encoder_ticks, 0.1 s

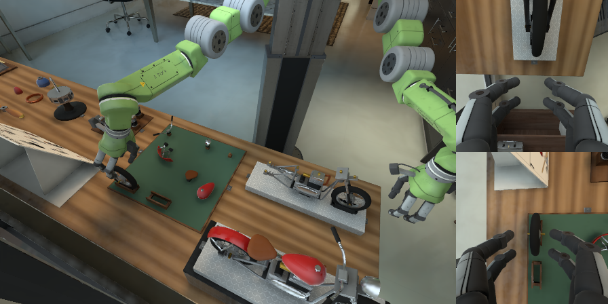R joints 39 51 19 18 138 90 -39, 552 -661 135, -1 -34 -94, -91 38 -13, 56, tips 18 -36 147, 18 36 147, -18 36 147, -18 -36 147. L joints -4 55 -5 47 41 -121 20, 680 153 132, 0 0 -100, -91 42 0, 39, tips 19 27 147, 18 -28 146, -18 -27 147, -18 27 146. Torso joints 778. Base. Camera 989 -327 689, -66 1 -75, -1 100 2
2490,2623,2264,2252,3613,3072,1604,56,18,-36,147,18,36,147,-18,36,147,-18,-36,147,2001,2677,1992,2587,2519,675,2279,39,19,27,147,18,-28,146,-18,-27,147,-18,27,146,778,0,0,2048

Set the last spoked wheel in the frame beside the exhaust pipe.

2488,2613,2275,2255,3611,3078,1601,56,18,-36,146,18,36,147,-18,36,147,-18,-36,147,2002,2677,1991,2587,2519,675,2279,39,19,27,147,18,-27,147,-18,-27,146,-18,27,146,778,0,0,2048
